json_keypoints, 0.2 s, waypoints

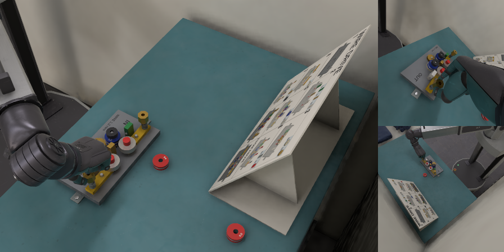R 722 -152 78, 0 0 -100, -27 96 0, 3, tips 15 30 122, 16 64 123, 7 33 70, -8 29 64, -17 31 57. Base. Camera 1230 -417 890, -41 48 -77, 75 66 1
{"arm": {"points": [721.8, -151.5, 197.8, 724.9, -163.3, 77.8, 718.7, -140.7, 77.7], "thumb": [15.3, 29.8, 121.6], "index": [16.0, 63.8, 122.5], "middle": [6.9, 32.7, 70.0], "ring": [-7.5, 29.1, 64.2], "little": [-16.8, 30.9, 56.5]}, "base": [0.0, 0.0, 0.000]}

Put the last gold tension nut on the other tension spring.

{"arm": {"points": [722.4, -151.6, 197.8, 721.5, -162.1, 77.9, 723.2, -142.1, 77.8], "thumb": [17.0, 41.4, 118.2], "index": [17.1, 54.5, 120.5], "middle": [6.8, 32.8, 69.7], "ring": [-7.8, 29.3, 63.2], "little": [-16.2, 30.9, 56.9]}, "base": [0.1, 0.1, 0.000]}
